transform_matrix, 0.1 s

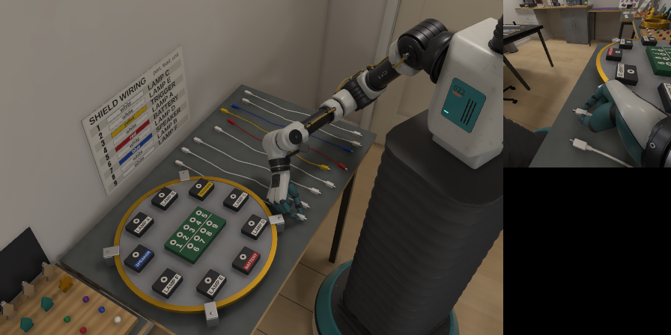R 335 -222 25, -25 56 -79, 91 41 0, 2, tips 16 34 124, 17 56 125, 7 45 63, -10 43 56, -22 42 51. Base. Camera 940 421 1142, -39 -57 -72, -82 57 0
matrix: -0.328 0.910 -0.253 0.335 0.715 0.414 0.563 -0.222 0.617 0.003 -0.787 0.025; gripper: 0.002; thumb: 0.016 0.034 0.124; index: 0.017 0.056 0.125; middle: 0.007 0.045 0.063; ring: -0.010 0.043 0.056; little: -0.022 0.042 0.051
base: 0.000 0.000 0.000

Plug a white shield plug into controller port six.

matrix: -0.371 0.898 -0.236 0.341 0.721 0.439 0.536 -0.231 0.585 0.028 -0.811 0.050; gripper: 0.000; thumb: 0.017 0.045 0.121; index: 0.018 0.045 0.121; middle: 0.007 0.045 0.062; ring: -0.011 0.043 0.055
